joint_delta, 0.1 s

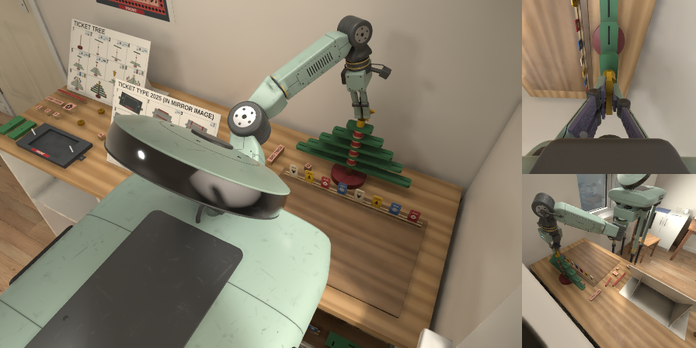R joints -33 112 73 60 65 104 48, 816 -67 283, 3 -27 -96, 100 7 1, 7. Torso joints 576. Base. Camera -133 -242 986, 60 33 -73, 48 -88 0

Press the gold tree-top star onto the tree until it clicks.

R506503502491499508502493 B500500500
